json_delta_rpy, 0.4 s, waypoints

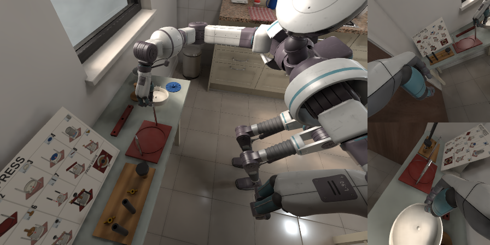R 765 -17 85, -7 -19 -98, 34 92 -21, 0, tips 21 49 153, 29 67 154, 5 68 154. L 386 543 331, 0 0 -100, -100 0 0, 28, tips 21 -34 153, 30 -82 155, 6 -82 154. Base. Camera 587 640 715, -1 -64 -77, -100 -2 2

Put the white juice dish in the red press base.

{"right": {"position": {"x": 2.4, "y": 9.7, "z": 106.1}, "rotation": {"roll": -1.5, "pitch": 0.9, "yaw": -14.4}, "thumb": {"thumb_x": 3.2, "thumb_y": 20.2, "thumb_z": -7.6}, "index": {"index_x": 0.2, "index_y": -11.7, "index_z": -4.4}, "middle": {"middle_x": 0.5, "middle_y": -5.0, "middle_z": -2.1}}, "left": {"position": {"x": -0.1, "y": 0.0, "z": 0.1}, "thumb": {"thumb_x": 0.3, "thumb_y": -0.7, "thumb_z": 0.2}, "index": {"index_x": 0.0, "index_y": -0.2, "index_z": 0.1}, "middle": {"middle_x": 0.2, "middle_y": 0.6, "middle_z": -0.3}}, "base": {"forward": 0.2, "left": 0.2, "turn_left": 0.0}}
